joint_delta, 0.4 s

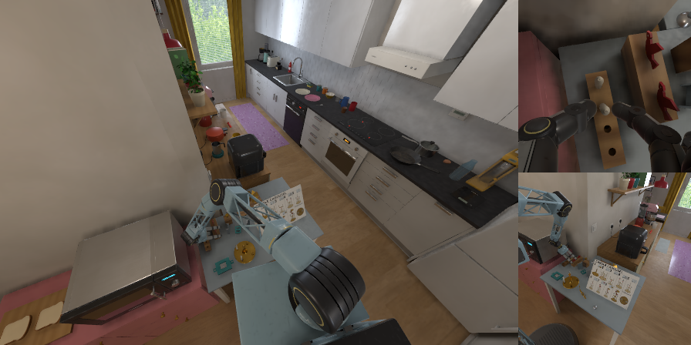R joints -23 99 33 73 65 -46 36, 640 450 83, 42 -8 -90, -7 -100 5, 19, tips 0 -23 176, 30 125 157, 0 20 177, -30 122 159. Torso joints 986. Base. Camera 17 184 1337, 66 -17 -73, -25 -97 0

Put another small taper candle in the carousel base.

R500500500501498500501494t500503500i500500500m500497501r500503497 B500500500
